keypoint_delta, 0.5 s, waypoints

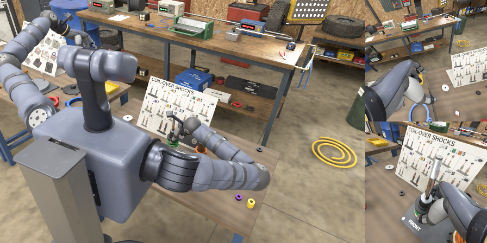R 0 786 933, -44 89 11, 24 0 97, 39, tips 14 10 124, 15 84 125, 6 45 63, -10 43 56, -22 42 51. L -435 505 1222, 41 89 -18, -40 0 -92, 47, tips 15 -4 124, 15 -89 125, 6 -43 74, -10 -40 66, -21 -39 59. Base. Camera 1687, 3 60 80, 100 -5 0

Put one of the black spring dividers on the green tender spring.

R500500500498499492502499509t500494500i500506500m500499511r500498507l501497507 L500500500498500496502500504t500501500i500500500m500500501r500500499l500500500 B500500500
